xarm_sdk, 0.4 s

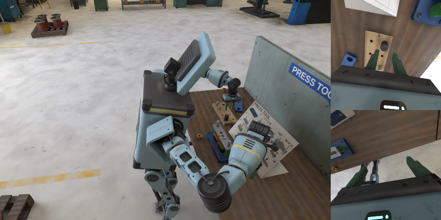R 345 -350 315, 0 1 -100, 0 -100 -1, 110. L 494 306 147, 0 1 -100, -100 -9 0, 38. Base. Camera -54 -941 1087, 5 80 -60, 100 -6 0
right.set_servo_cartesian([345.1, -349.9, 315.0, -179.7, -0.2, 0.0])
right.set_gripper_position(850)
left.set_servo_cartesian([494.4, 306.3, 147.0, 179.9, 0.4, -84.9])
left.set_gripper_position(290)
base.move(0.0, 0.0, 0.0)

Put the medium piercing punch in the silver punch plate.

right.set_servo_cartesian([345.0, -349.9, 314.9, -179.7, -0.2, 0.0])
left.set_servo_cartesian([488.0, 405.2, 136.3, 179.8, 0.3, -84.8])
base.move(0.0, 0.1, 0.0)
